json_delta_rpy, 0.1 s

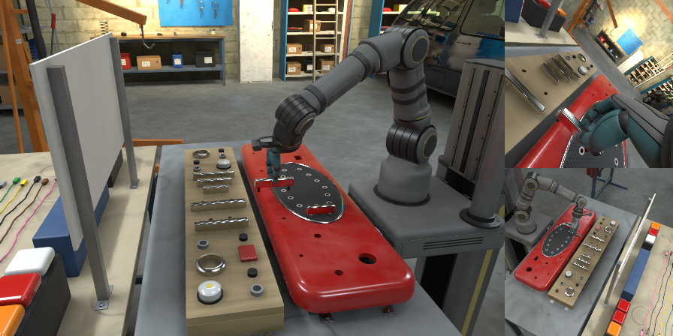R 439 47 985, 1 -1 -100, 1 -100 1, 9, tips 13 28 104, 18 49 105, 3 50 105. Base. Camera 623 846 1374, -15 -90 -41, -99 16 0

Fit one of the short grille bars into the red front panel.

{"arm": {"position": {"x": -18.4, "y": 6.7, "z": 0.0}, "rotation": {"roll": -0.3, "pitch": -0.1, "yaw": 0.1}, "grip": 0.00}}
